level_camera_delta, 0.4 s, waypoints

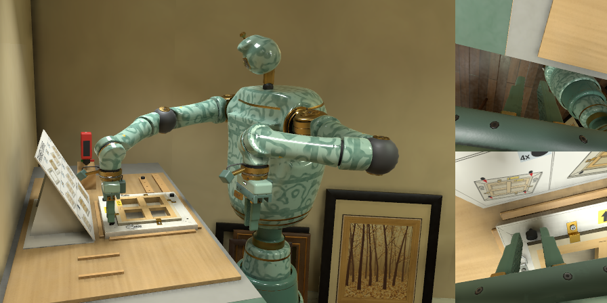R -338 506 1237, 0 100 0, -34 0 94, 28. L 81 405 991, 0 100 0, -36 0 93, 21. Base. Camera 1450, 1 22 98, 100 -5 0

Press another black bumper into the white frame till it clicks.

R500499501500499500479 L500500501500500499500 B500500500
